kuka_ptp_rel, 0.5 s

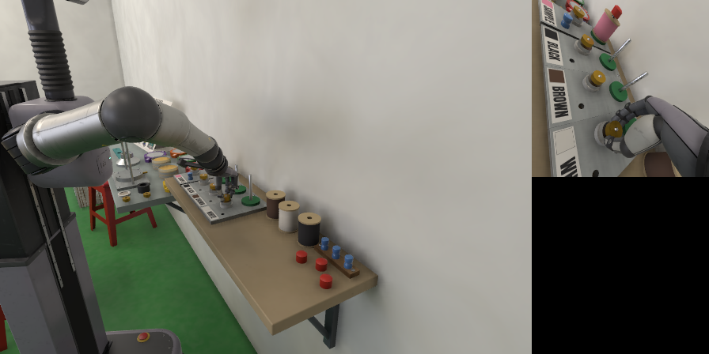R joints 113 31 54 117 -106 -29 39, 433 48 44, -1 0 -100, 54 84 -1, 20, tips 11 21 104, 20 53 105, 5 54 105, -8 34 54. Torso joints 760. Base. Camera 491 -835 462, 7 92 -38, 100 -7 -1

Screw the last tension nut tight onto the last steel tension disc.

PTP_REL {A1 -3.20, A2 -3.31, A3 5.00, A4 3.96, A5 -13.04, A6 -21.67, A7 35.01}
GRIP(2.4)
SET_thumb({thumb_x 2.4, thumb_y 8.5, thumb_z -4.8})
SET_index({index_x -0.8, index_y -5.1, index_z -1.9})
SET_middle({middle_x -0.6, middle_y -6.6, middle_z -3.6})
SET_ring({ring_x 0.0, ring_y 0.1, ring_z -2.8})
SET_torso({t1 -1.6})
